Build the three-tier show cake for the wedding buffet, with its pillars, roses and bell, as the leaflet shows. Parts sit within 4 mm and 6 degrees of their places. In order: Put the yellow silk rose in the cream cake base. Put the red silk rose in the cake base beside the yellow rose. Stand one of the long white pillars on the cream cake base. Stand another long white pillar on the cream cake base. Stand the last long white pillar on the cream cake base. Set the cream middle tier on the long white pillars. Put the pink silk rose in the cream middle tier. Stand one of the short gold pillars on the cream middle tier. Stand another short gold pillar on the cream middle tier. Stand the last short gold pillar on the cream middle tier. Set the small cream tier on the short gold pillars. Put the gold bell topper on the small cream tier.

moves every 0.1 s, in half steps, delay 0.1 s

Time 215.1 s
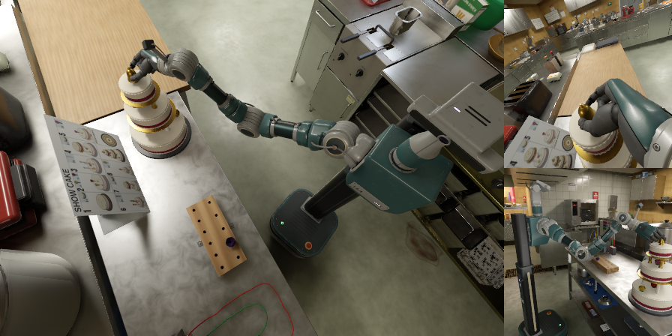C566 R413656403421557476469497595015t515527625i515569625m506545563r490543556l478542551e518688382

Rt500499500i500501500
Rt500499500i500501500
Rt500498500i500502500
Rt500498500i500502500
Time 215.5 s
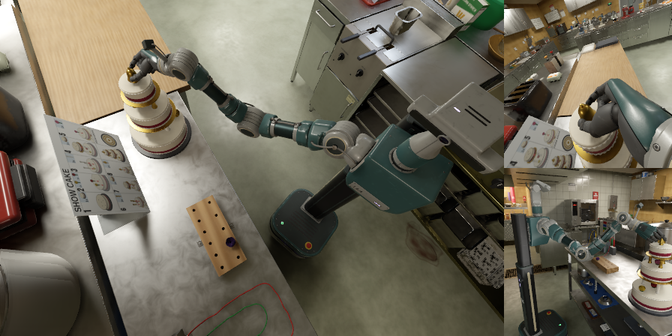C566 R413656403421557476469497595018t515525625i515571625m506545563r490543556l478542551e518688382

Rt500493500i500506500m500500502r500499501l500499501
Rt500492500i500507500m500499506r500500503
Ri500504500m500498507r500499504l501498505
Rm500499507r500497504l501499504
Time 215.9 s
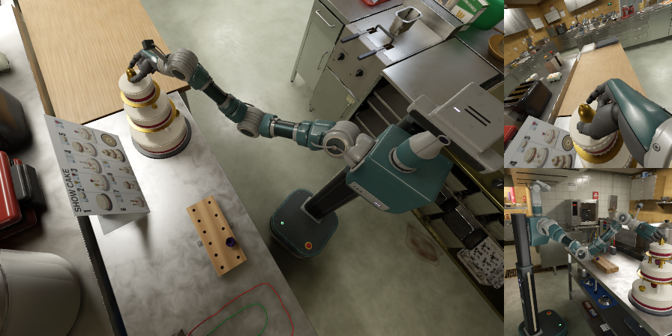C566 R413656403421557476469497595027t515518625i515577625m506544567r490542558l478541552e518688382

R504496500m500500505r500498506l501499506
R504480500m500501504
R504460500r500500504l500499504e494470514
R504444500l500500502e491456518
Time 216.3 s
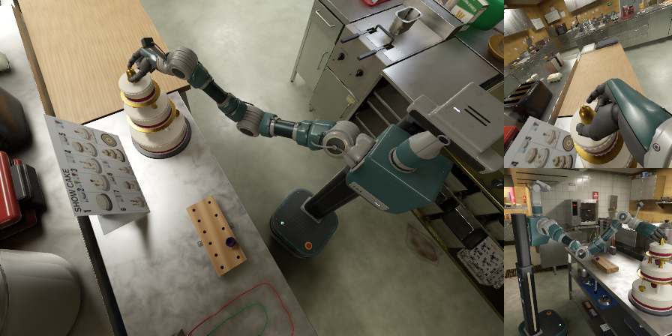C566 R413653403421557476469497595029t515516625i515577625m506544573r490540564l479539558e518687382

R508438503t500497500i500503500r500500502e491452518
R520448504t500492500i500508500e495468513
R533466509t500488500i500512500e502492508
R553478514501500502500i500509500
